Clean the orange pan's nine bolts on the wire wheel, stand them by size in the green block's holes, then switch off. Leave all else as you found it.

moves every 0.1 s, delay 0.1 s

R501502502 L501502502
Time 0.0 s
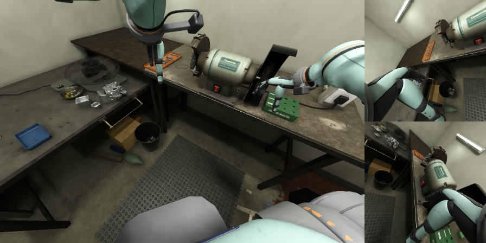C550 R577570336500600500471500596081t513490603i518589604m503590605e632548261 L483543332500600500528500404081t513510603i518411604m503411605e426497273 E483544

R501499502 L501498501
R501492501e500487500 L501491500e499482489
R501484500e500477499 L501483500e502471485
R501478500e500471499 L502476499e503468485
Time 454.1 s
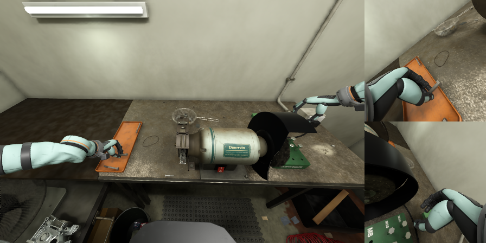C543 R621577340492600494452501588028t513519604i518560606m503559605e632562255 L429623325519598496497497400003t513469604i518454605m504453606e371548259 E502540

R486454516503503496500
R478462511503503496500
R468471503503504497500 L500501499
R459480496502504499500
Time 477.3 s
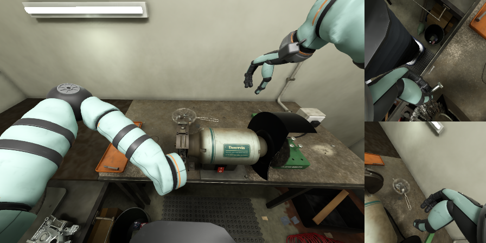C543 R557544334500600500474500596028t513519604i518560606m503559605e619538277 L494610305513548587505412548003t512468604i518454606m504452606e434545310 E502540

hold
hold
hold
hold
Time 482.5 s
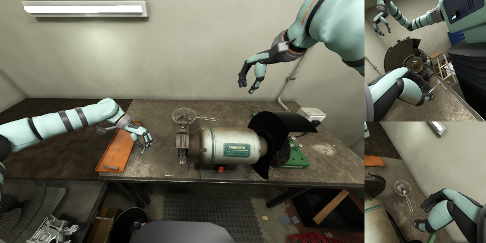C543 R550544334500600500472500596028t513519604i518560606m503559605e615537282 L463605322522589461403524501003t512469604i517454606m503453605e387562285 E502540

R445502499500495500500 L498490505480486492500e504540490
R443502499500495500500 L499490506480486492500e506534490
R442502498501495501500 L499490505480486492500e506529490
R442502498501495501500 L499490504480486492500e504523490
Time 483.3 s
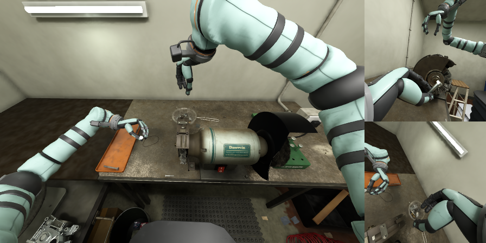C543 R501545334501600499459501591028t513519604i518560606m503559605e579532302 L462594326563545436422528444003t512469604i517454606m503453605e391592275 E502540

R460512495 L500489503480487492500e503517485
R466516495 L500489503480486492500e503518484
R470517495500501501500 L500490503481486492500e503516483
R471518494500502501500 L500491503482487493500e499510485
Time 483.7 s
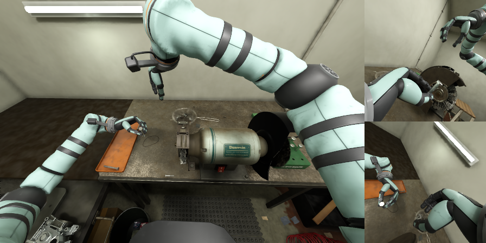C543 R482550333500600500457500590028t513519604i518560606m503559605e563533305 L462588329579519442439516422003t512469604i517454606m503453605e393601268 E502540

R472518494501502501500 L500492502485489494500
R475517494 L501495501489492495500
R479514495500501500500 L501497500493495497500
R486510496500501500500
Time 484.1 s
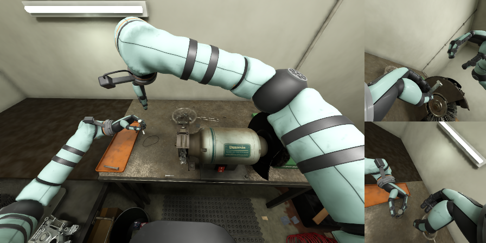C543 R469557331500600500459500591028t513519604i518560606m503559605e551535305 L462583330589499454454501411003t512469604i517454606m503453605e393605262 E502540

R492506497
R497504499 L502500499500500500500
R500502499
L501501499
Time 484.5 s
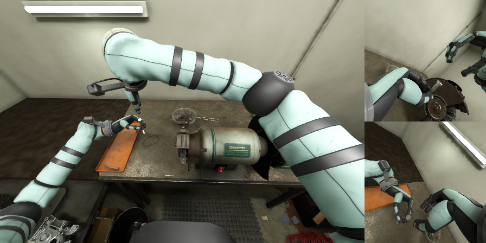C543 R464560330500600500460500591028t513519604i518560606m503559605e547536304 L462583331589496455455499411003t512469604i517454606m503453605e392605261 E502540

hold
hold
hold
L502500499
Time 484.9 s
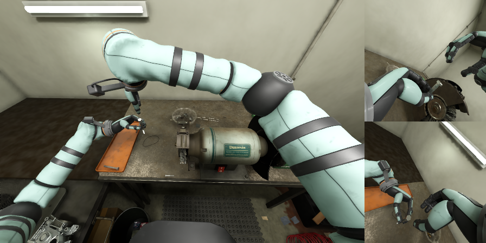C543 R464560330500600500459500591028t513519604i518560606m503559605e547536304 L462583331589496455455499411003t512469604i517454606m503453605e392605261 E502540

hold
hold
hold
hold
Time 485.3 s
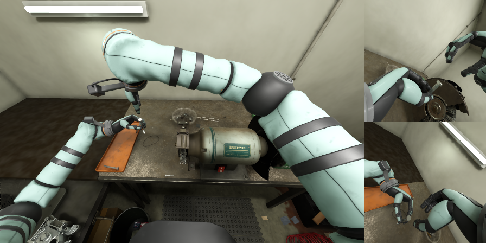C543 R464560330500600500459500591028t513519604i518560606m503559605e547536304 L463583330589496455455499411003t512469604i517454606m503453605e392605261 E502540

hold
hold
hold
hold
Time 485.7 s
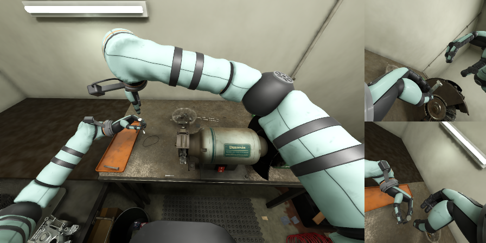C543 R464560330500600500459500591028t513519604i518560606m503559605e547536304 L463583330589496455455499411003t512469604i517454606m503453605e392605261 E502540

hold
hold
hold
hold
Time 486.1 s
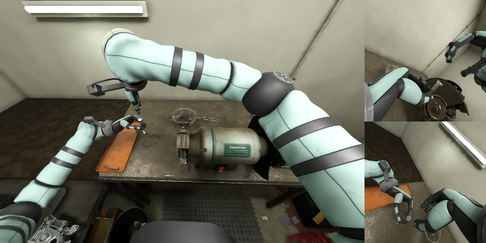C543 R464560330500600500459500591028t513519604i518560606m503559605e547536304 L463583330589496455455499411003t512469604i517454606m503453605e392605261 E502540

hold
hold
hold
hold
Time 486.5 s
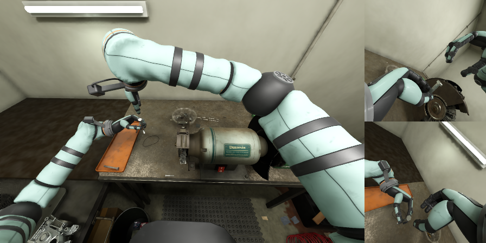C543 R464560330500600500459500591028t513519604i518560606m503559605e547536304 L463583330589496455455499411003t512469604i517454606m503453605e392605261 E502540

hold
hold
hold
hold
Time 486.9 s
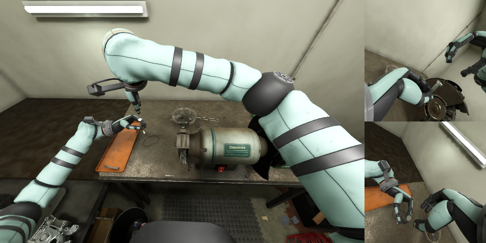C543 R464560330500600500459500591028t513519604i518560606m503559605e547536304 L463583330589496455455499411003t512469604i517454606m503453605e392605261 E502540

hold
hold
hold
hold
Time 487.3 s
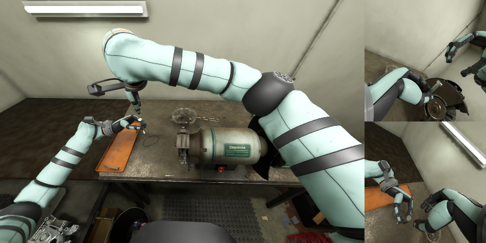C543 R464560330500600500459500591028t513519604i518560606m503559605e547536304 L463583330589496455455499411003t512469604i517454606m503453605e392605261 E502540

hold
hold
hold
hold
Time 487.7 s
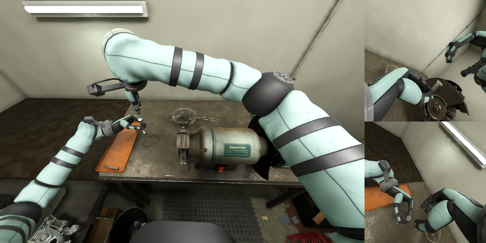C543 R464560330500600500459500591028t513519604i518560606m503559605e547536304 L463583330589496455455499411003t512469604i517454606m503453605e392605261 E502540

hold
hold
R501504499501502500500
R500509498502504500500
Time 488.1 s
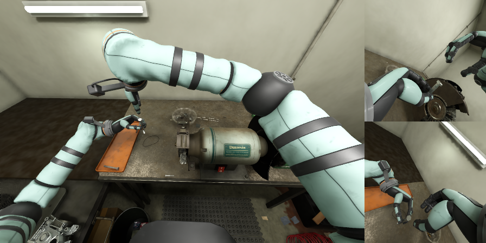C543 R464560330500600500459500591028t513519604i518560606m503559605e547536304 L463583330589496455455499411003t512469604i517454606m503453605e392605261 E502540

R499515497502506500500
R498519498502507500500
R499520498502507499500
R500518498502505499500
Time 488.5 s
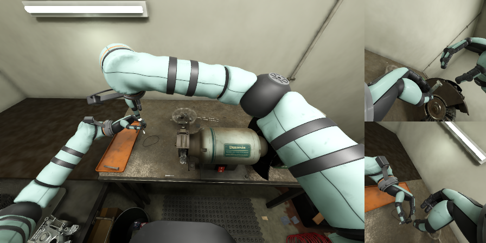C543 R463566330501600502467498594028t513519604i518560606m503559605e545537304 L463583330589496455455499411003t512469604i517454606m503453605e392605261 E502540

R500514499
R501510499501501500500
R501507499
R501505499
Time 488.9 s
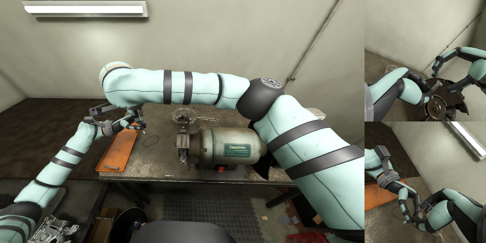C543 R463572330502600504472496596028t513519604i518560606m503559605e544539304 L463583331589496455455499411003t512469604i517454606m503453605e392605261 E502540

hold
hold
hold
hold
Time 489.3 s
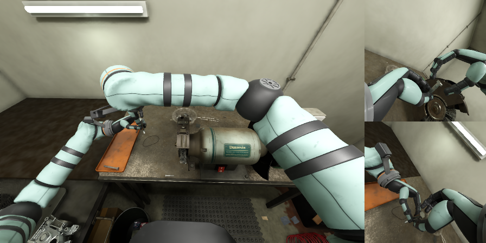C543 R463573330502600505472496596028t513519604i518560606m503559605e544540304 L463583330589496455455499411003t512469604i517454606m503453605e392605261 E502540

hold
R502500499
hold
R501500499
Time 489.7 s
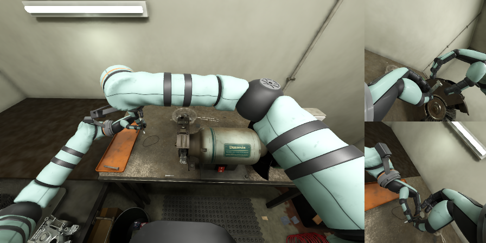C543 R463573330502600505472496596028t513519604i518560606m503559605e544540304 L463583330589496455455499411003t512469604i517454606m503453605e392605261 E502540

hold
hold
hold
hold
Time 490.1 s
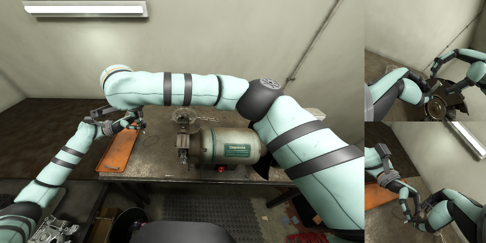C543 R463573330502600505472496596028t513519604i518560606m503559605e544539304 L463583330589496455455499411003t512469604i517454606m503453605e392605261 E502540

Rt500504500i500495499m500497500
Rt500506500i500493499m500496500
Ri500494500m500496500
Rt499505500i500496500m500496500
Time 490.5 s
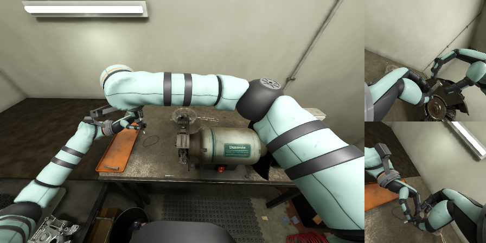C543 R463573330502600505472496596023t513521604i518556605m503557605e544539304 L463583330589496455455499411003t512469604i517454606m503453605e392605261 E502540

Rt499504500i500496500m500496500
Rt500504500i500495500m500496500
Rt500504500i500495500m500496500
Rt500504500i500495500m500496500
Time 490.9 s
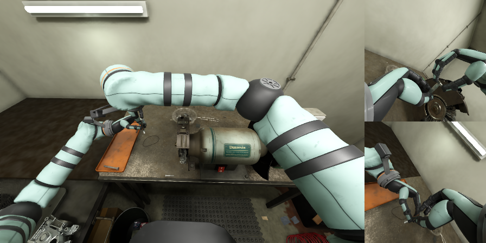C543 R463573330502600505472496596012t513527604i518551605m503552605e544539304 L463583330589496455455499411003t512469604i517454606m503453605e392605261 E502540

Rt500501500i500497500m500496500
Ri499499500m500499500
Rt501506498i499496498
Rt501512496i499493497m501498499
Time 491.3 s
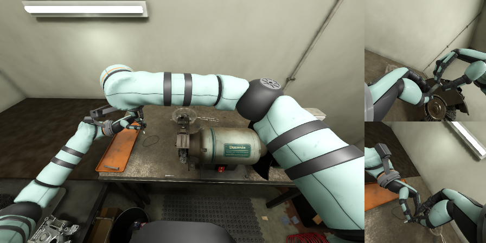C543 R463573330502600505472496596009t513527605i518548606m503549605e544539304 L463583330589496455455499411003t512469604i517454606m503453605e392605261 E502540

Rt502515495i499491496m501496498
hold
Rt501513496m500495498
hold
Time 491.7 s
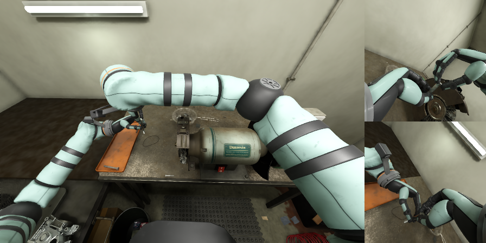C543 R463573330502600505472496596006t513530604i517546605m504550605e544539304 L463583330589496455455499411003t512469604i517454606m503453605e392605261 E502540

hold
Ri500493498
hold
hold
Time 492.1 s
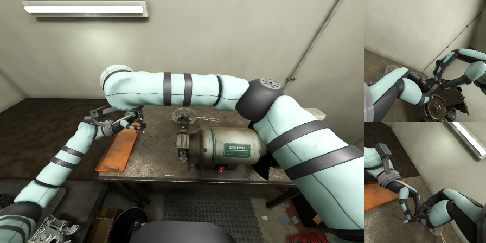C543 R463573330502600505472496596006t512530604i517546605m503550605e544539304 L463583331589496455455499411003t512469604i517454606m503453605e392605261 E502540

hold
hold
hold
hold
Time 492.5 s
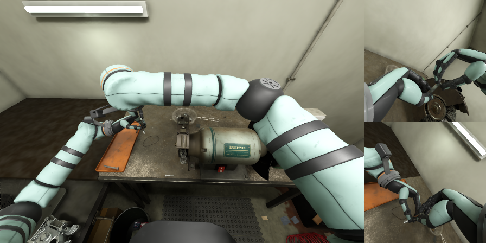C543 R463573330502600505472496596005t512530604i518546605m503550605e544539304 L463583331589496455455499411003t512469604i517454606m503453605e392605261 E502540

Lt502487495m500504498
hold
hold
hold
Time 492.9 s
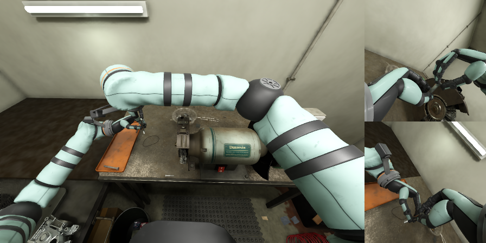C543 R463573330502600505472496596005t512530604i518546605m503550605e544539304 L463583330589496455455499411003t512469604i517454606m503453605e392605261 E502540

Rm501494497
hold
hold
hold
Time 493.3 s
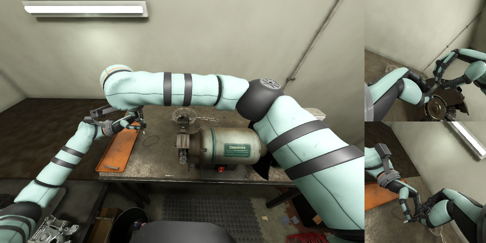C543 R463573330502600505472496596005t512530604i518546605m504550605e544539304 L463583330589496455455499411003t512469604i517454606m503453605e392605261 E502540

hold
hold
hold
hold
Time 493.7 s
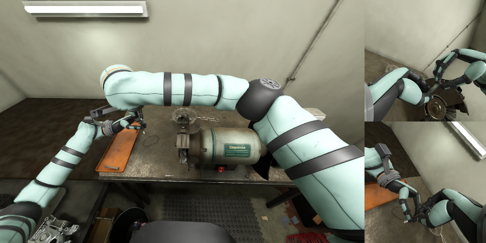C543 R463573330502600505472496596006t512530604i518546605m504550605e544539304 L463583330589496455455499411003t512469604i517454606m503453605e392605261 E502540

hold
hold
hold
hold
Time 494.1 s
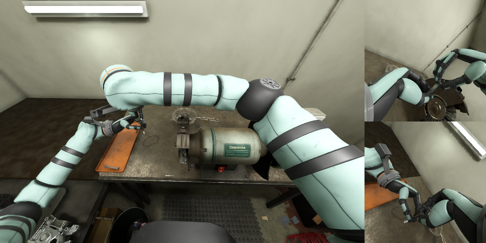C543 R463573330502600505472496596006t512530604i518546605m504550605e544539304 L463583330589496455455499411003t512469604i517454606m503453605e392605261 E502540

hold
hold
hold
hold
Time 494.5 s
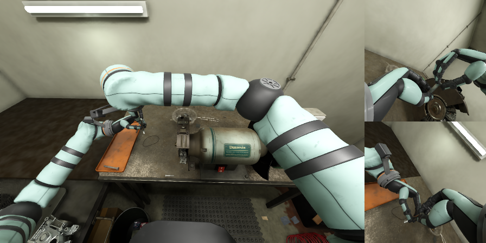C543 R463573330502600505472496596006t512530604i518546605m504550605e544539304 L463583330589496455455499411003t512469604i517454606m503453605e392605261 E502540

hold
hold
hold
hold
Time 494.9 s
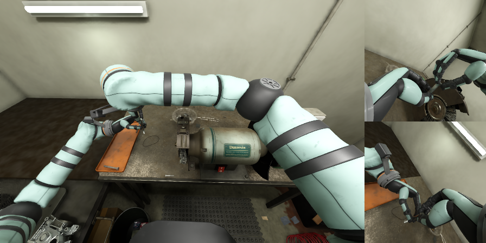C543 R463573330502600505472496596006t512530604i518546605m504550605e544539304 L463583330589496455455499411003t512469604i517454606m503453605e392605261 E502540

Rt503512496m500493497
hold
hold
hold
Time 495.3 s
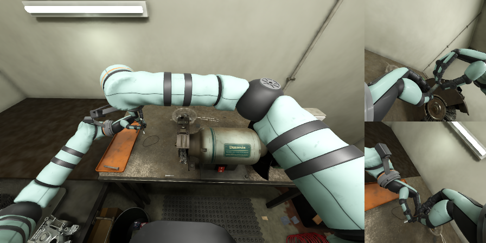C543 R463573330502600505472496596005t513530604i518546605m504550605e544539304 L463583330589496455455499411003t512469604i517454606m503453605e392605261 E502540

hold
hold
hold
hold
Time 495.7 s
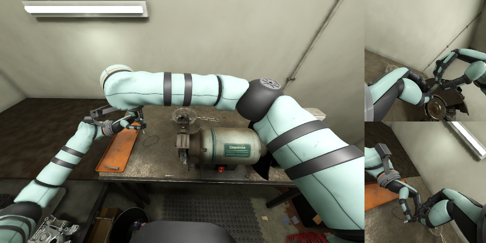C543 R463573330502600505472496596005t514530604i518546605m503549605e544539304 L463583330589496455455499411003t512469604i517454606m503453605e392605261 E502540

hold
hold
Rt500512496i499494498m500494497
Lt500487496i500511496
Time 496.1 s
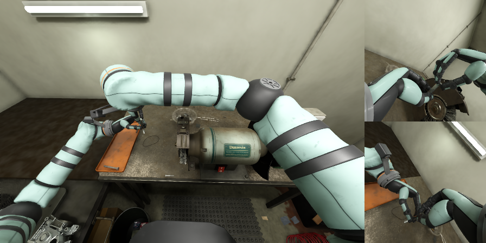C543 R463573330502600505472496596005t514530604i518546605m503549605e544539304 L463583330589496455455499411003t512469604i517454606m503453605e392605261 E502540

hold
hold
hold
hold
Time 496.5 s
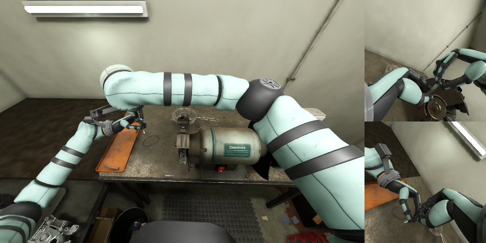C543 R463573330502600505472496596005t513530604i518546605m503549605e544539304 L463583331589496455455499411003t512469604i519454606m503453605e392605261 E502540

hold
hold
hold
hold
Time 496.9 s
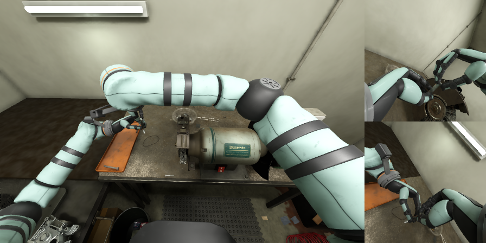C543 R463573330502600505472496596005t513530604i518546605m503549605e544539304 L463583331589496455455499411003t512469604i519454606m503453605e392605261 E502540

hold
hold
hold
hold
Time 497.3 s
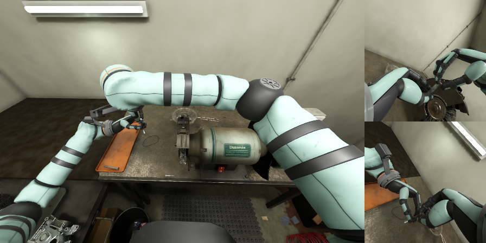C543 R463573330502600505472496596005t513530604i518546605m503549605e544539304 L463583331589496455455499411003t512469604i519454606m503453605e392605261 E502540

Lt501493498i499506498m500502499
Lt500499500i500501500m500501500
Lt500501500i500499500m500499500
Lt500502500i500499500m500498500
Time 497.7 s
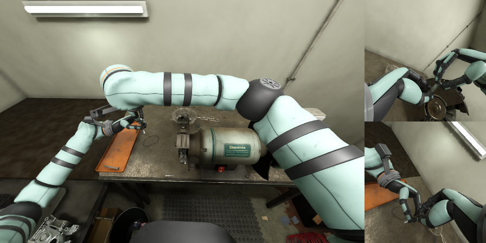C543 R463573330502600505472496596005t513530604i518546605m503549605e544539304 L463583331589496455455499411004t512469605i519453606m503452606e392605261 E502540

Li500498499m500498499
Lt500503500i500498500m500497500
Lt500507500i500490499m500493500
Lt500508500i499490499m500492500
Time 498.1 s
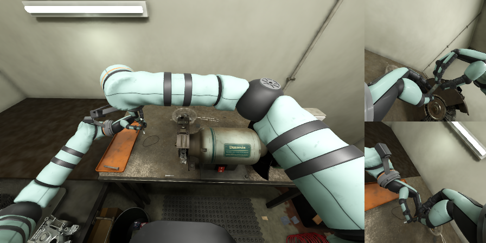C543 R463573330502600505472496596005t513530604i517546605m503549605e544539304 L463583330589496455455499411009t512471605i520451606m503450605e392605261 E502540

Li499493499
Li499497500
Li499500500
Rt499511496i500494497
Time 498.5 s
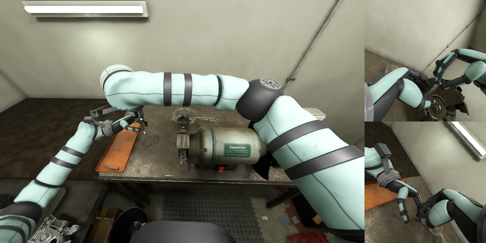C543 R463573330502600505472496596005t513530604i517546605m503549605e544539304 L463583330589496455455499411024t512479605i519442605m503442605e392605261 E502540

hold
hold
L500501500
Ri499496499 L497502501
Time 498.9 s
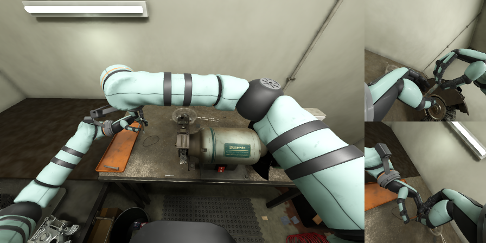C543 R463573330502600505472496596004t513530604i518545605m503549605e544539304 L463583330589496455455499411025t512479605i518442605m503442605e392605261 E502540

R501499499 L492504503
R501495499 L486506505500500502500e500498503
R502489499 L483507505501499505500e498497502
R503481499 L482509502503498510500
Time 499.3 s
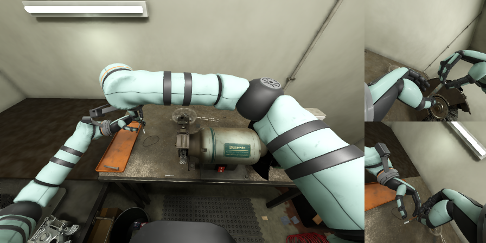C543 R463572330502600505472496596005t513530604i518546605m503549605e544539304 L459584332589497455455499411025t512479605i518442605m503442605e393605261 E502540

R506473501500499500500 L482509498505497516500
R513468503499497500500 L484509493506496521500
R522465506498494501500 L486509491506495524500
R532463510498492501500 L487509490506495525500
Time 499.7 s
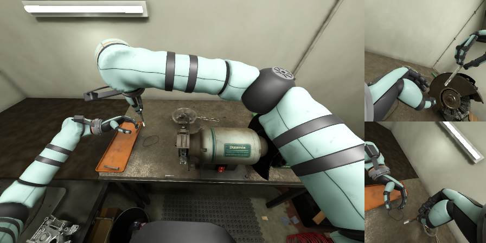C543 R465560331502600504470497595005t513530604i518546605m503549605e546533303 L451589332589520460460495408025t512479605i518442605m503442605e387600259 E502540

R541466512498492501500e532491501 L487509489506495525500
R546473512498493501500 L487509490507495525500
R551480512 L487509490507495525500
R555488511 L487510489506495526500e484469489
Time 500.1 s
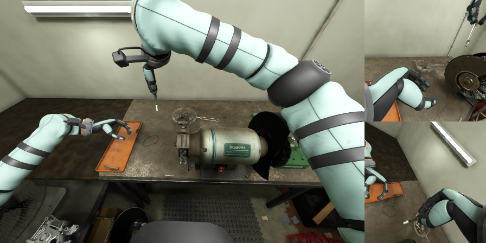C543 R482546336499600501459499591005t513530604i518546605m503549605e561531304 L444594328578556471471491405025t512479605i518442605m503442605e377588252 E502540

R557495509t499511496i500494497m501493497 L488510489506495526500
R559499508499503500500t500507498i500494498 L487511489507496525500
R560501509499504499500i500495498m501492496e540503489 L485515487507497525500
R559501509500504499500e538504487 L481520485507499525500
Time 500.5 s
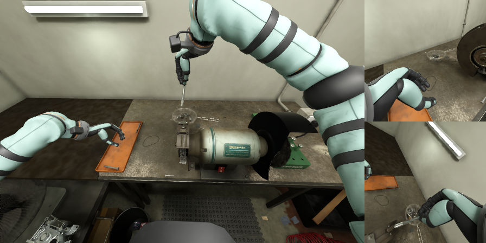C543 R506542340499600501460499592000t512534603i518542604m503550605e582532302 L437599324552584483482492402025t512479605i518442605m503442605e371577247 E502540

R559501509500504500500i499497499e538504484 L477525484506501524500
R559500508499503500500e534503483 L475529482506503522500
R559501508499503499500e530504483 L478531483505504518500
R559500508500504499500t502511496m500494498 L484528488504503513500
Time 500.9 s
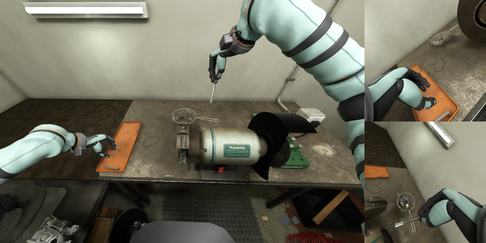C543 R532542345499600500464499593000t512533603i517540603m503550605e599538295 L425610318520598492483496402025t512479605i518442605m503442605e369574239 E502540

R548501506 L491521493502502509500
R525501502 L497510496
R507501500i500496498
Rt502508497i500497498
